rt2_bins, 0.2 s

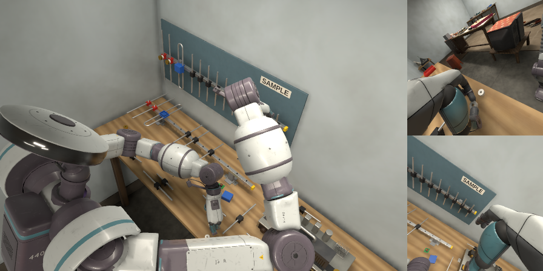R 688 -158 505, 0 0 -100, 100 0 0, 119, tips 21 -14 152, 30 130 154, 6 130 155. L 530 -157 24, 1 0 -100, 47 88 0, 6, tips 24 -39 133, 27 -74 135, 9 -56 78. Base. Camera 10 -599 1211, 51 52 -68, 74 -68 4

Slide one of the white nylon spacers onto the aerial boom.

0 128 128 128 128 128 128 0 128 128 128 128 128 128 128 128 128 134 164 136 128 129 144 255 128 128 128 128 128 128 128 128 128 128 128 128
